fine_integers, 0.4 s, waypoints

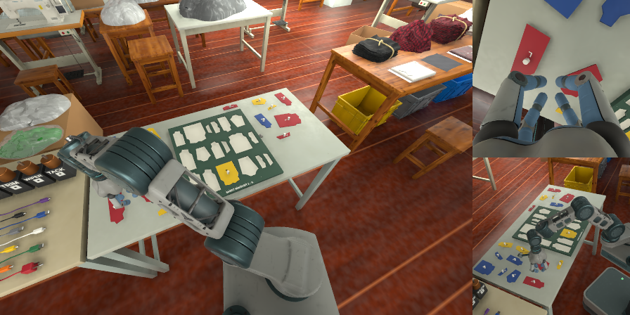R 337 557 70, -1 -1 -100, 14 -99 1, 30, tips 0 -25 157, 24 0 157, 0 24 157, -24 0 158. Base. Head -4 54. Camera 13 159 722, 59 -4 -81, -6 -100 0
33676,55663,6955,31269,2234,-115,2999,0,-2482,15723,2439,0,15716,0,2417,15719,-2443,0,15778,0,0,0,-624,9385

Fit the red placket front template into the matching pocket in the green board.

31761,62724,6006,31368,2179,-73,2996,0,-2488,15721,2444,0,15653,0,2406,15722,-2432,0,15782,0,1,0,-624,9385
